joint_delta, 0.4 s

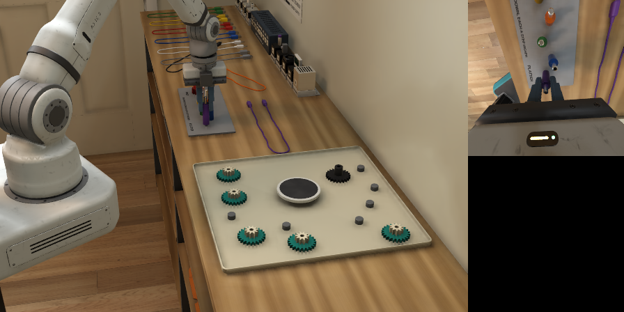R joints -19 46 94 0 40 139, 609 192 68, 0 1 -100, 86 -50 0, 17. Torso joints 580. Base. Camera -367 -1116 837, 55 67 -49, 77 -64 -1

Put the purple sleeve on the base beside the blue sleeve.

R500506499500494500515 B500500500
